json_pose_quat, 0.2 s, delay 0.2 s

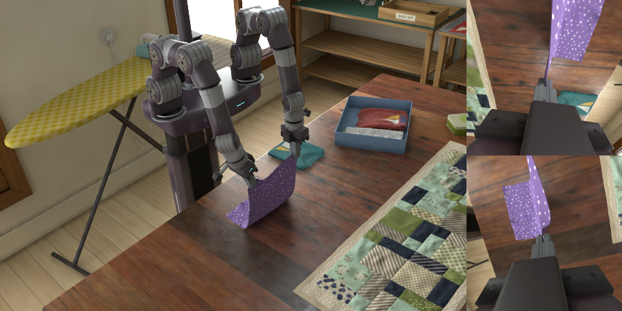R 407 -105 236, -1 37 -93, 100 5 0, 2. L 395 121 237, 0 3 -100, -100 -4 0, 2. Base. Camera 1403 -884 1214, -67 48 -56, 63 77 -9
{"right": {"position": [0.407, -0.105, 0.236], "rotation": [0.137, -0.677, -0.711, -0.133], "gripper": 0.002}, "left": {"position": [0.395, 0.121, 0.237], "rotation": [0.012, -0.722, 0.691, 0.010], "gripper": 0.002}, "base": [0.000, 0.000, 0.000]}

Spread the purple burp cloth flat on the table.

{"right": {"position": [0.448, -0.104, 0.212], "rotation": [0.135, -0.677, -0.711, -0.135], "gripper": 0.000}, "left": {"position": [0.435, 0.123, 0.212], "rotation": [0.014, -0.723, 0.691, 0.009], "gripper": 0.001}}
